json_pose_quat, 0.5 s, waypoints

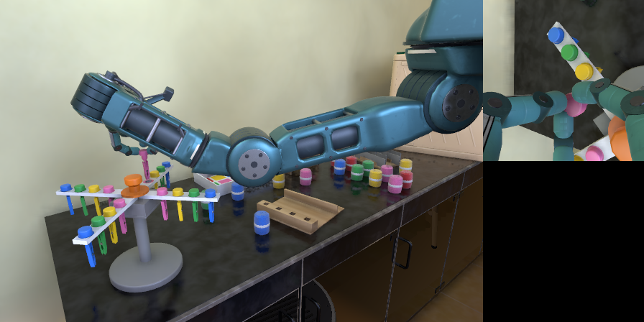R 586 314 285, 47 -42 -78, -58 52 -63, 11, tips 0 -6 146, 16 9 151, -15 9 151. Base. Camera -79 630 475, 69 -65 -32, -69 -72 -4
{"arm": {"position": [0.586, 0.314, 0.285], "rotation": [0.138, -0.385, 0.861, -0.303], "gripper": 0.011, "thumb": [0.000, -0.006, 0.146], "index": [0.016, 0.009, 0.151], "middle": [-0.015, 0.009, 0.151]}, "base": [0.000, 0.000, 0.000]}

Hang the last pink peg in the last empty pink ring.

{"arm": {"position": [0.585, 0.314, 0.268], "rotation": [0.137, -0.384, 0.861, -0.303], "gripper": 0.000, "thumb": [0.000, -0.005, 0.146], "index": [-0.001, -0.001, 0.141], "middle": [0.002, -0.001, 0.141]}}
